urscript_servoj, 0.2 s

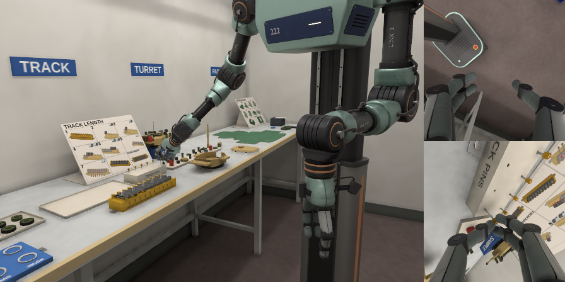R joints -27 39 68 -20 -48 74, 204 -712 81, 7 -76 -64, 71 -41 57, 0, tips 0 -7 144, 12 10 147, -12 3 144. L joints -13 -1 101 -1 -91 -131, 334 234 103, -4 1 -100, 65 76 -2, 62, tips 0 40 146, 12 -39 147, -12 -39 147. Torso joints 945. Base. Camera 861 568 441, -59 -78 -20, -80 61 -3
servoj([-0.4662, 0.6836, 1.1891, -0.3438, -0.8448, 1.2900]) # right
rq_move(255) # right
set_thumb([0.000, -0.007, 0.144]) # right
set_index([0.012, 0.010, 0.147]) # right
set_middle([-0.012, 0.003, 0.144]) # right
servoj([-0.2259, -0.0127, 1.7698, -0.0171, -1.5839, -2.2803]) # left
rq_move(131) # left
set_thumb([0.000, 0.040, 0.146]) # left
set_index([0.012, -0.039, 0.147]) # left
set_middle([-0.012, -0.039, 0.147]) # left
set_torso([0.945])
set_base([0.000, 0.000, 0.0000])

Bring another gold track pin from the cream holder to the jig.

servoj([-0.6155, 0.8201, 1.4052, -0.2078, -0.9639, 1.3271]) # right
set_thumb([0.000, -0.002, 0.142]) # right
set_index([0.012, 0.003, 0.144]) # right
set_middle([-0.012, 0.002, 0.144]) # right
set_index([0.012, -0.038, 0.147]) # left
set_middle([-0.012, -0.038, 0.147]) # left
set_base([0.000, 0.000, -0.0004])
